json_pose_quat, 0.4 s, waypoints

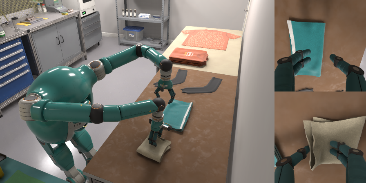R 573 121 858, -1 0 -100, 2 -100 0, 51, tips 0 -35 145, 12 34 147, -12 33 146. L 497 363 953, 1 0 -100, -99 -15 -1, 50, tips 0 34 145, 12 -33 146, -12 -33 147. Base. Camera 985 -687 1738, -46 71 -53, 85 53 -3
{"right": {"position": [0.573, 0.121, 0.858], "rotation": [0.002, 1.000, 0.009, -0.007], "gripper": 0.051, "thumb": [0.000, -0.035, 0.145], "index": [0.012, 0.034, 0.147], "middle": [-0.012, 0.033, 0.146]}, "left": {"position": [0.497, 0.363, 0.953], "rotation": [0.000, -0.758, 0.653, -0.004], "gripper": 0.050, "thumb": [0.000, 0.034, 0.145], "index": [0.012, -0.033, 0.146], "middle": [-0.012, -0.033, 0.147]}, "base": [0.000, 0.000, 0.000]}

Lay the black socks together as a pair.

{"right": {"position": [0.572, 0.141, 0.889], "rotation": [0.002, 1.000, 0.015, -0.006], "gripper": 0.050, "index": [0.012, 0.033, 0.147]}, "left": {"position": [0.500, 0.362, 0.952]}}
